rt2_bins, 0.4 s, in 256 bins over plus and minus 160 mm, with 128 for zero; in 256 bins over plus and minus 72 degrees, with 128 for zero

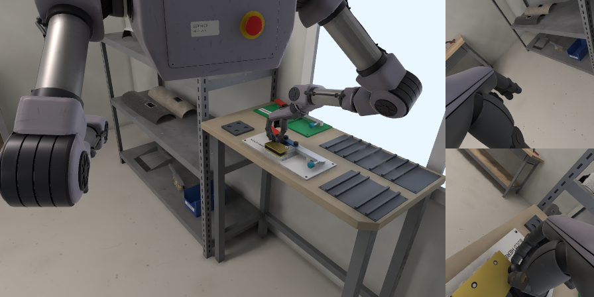R 310 -352 46, 7 5 -100, 86 50 9, 9, tips 15 34 125, 22 60 125, 5 56 125, -12 42 56, -28 39 51. L 180 300 116, 0 0 -100, -100 0 0, 96, tips 15 12 123, 26 -105 124, 5 -106 125, -16 -106 122, -40 -102 103. Base. Camera -663 224 628, 81 -31 -49, -36 -93 0

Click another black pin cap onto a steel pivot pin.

0 128 128 128 127 129 128 255 128 124 130 128 129 129 128 129 129 128 128 128 128 128 128 128 128 128 128 128 128 0 128 128 128 128 128 128 128 128 128 128 128 128 128 128 128 128 128 128
